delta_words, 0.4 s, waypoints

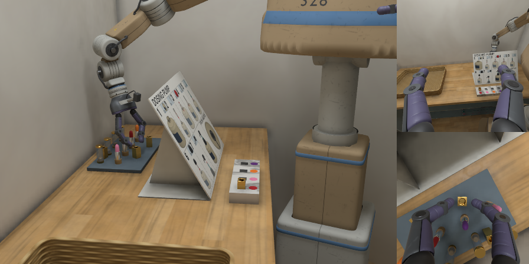R -207 424 1246, 30 92 -25, -64 0 -77, 31, tips 0 -24 146, 0 24 147. L 366 25 813, -97 15 17, 18 3 98, 126, tips 0 75 146, 0 -74 147. Base. Camera 1354, 0 30 95, 100 1 0

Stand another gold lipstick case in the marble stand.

R right 1 down 21 away 1 open 1t500500500i500501500 L right 0 tipaway 0 B500500500
